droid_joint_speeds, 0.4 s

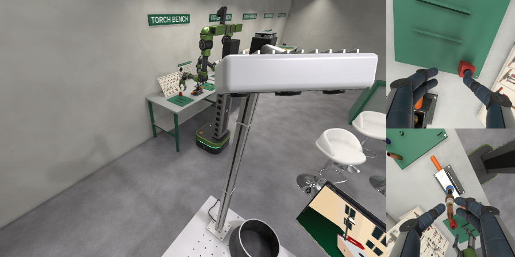R joints -27 -6 125 -31 -92 -136, 424 -108 1094, -1 0 -100, -90 43 1, 18, tips 0 -18 146, 12 16 147, -12 17 147. L joints -11 -2 90 -15 -50 -156, 508 163 913, 0 -1 -100, 99 14 -1, 47, tips 0 32 146, 12 -32 146, -12 -31 146. Torso joints 824. Base. Camera -1060 1830 1866, 51 -63 -59, -77 -64 1

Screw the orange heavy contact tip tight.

[0.09, -0.04, 0.04, 0.30, 0.17, -0.43, 0.96, 0.000, 0.020, 0.000, 0.000, -0.017, 0.000, 0.000, -0.018, 0.000, 0.00, 0.00, 0.00, 0.00, 0.00, 0.00, 0.63, 0.000, 0.000, 0.000, 0.000, 0.000, 0.000, 0.000, 0.000, 0.000, 0.000, 0.000, 0.000, 0.000]
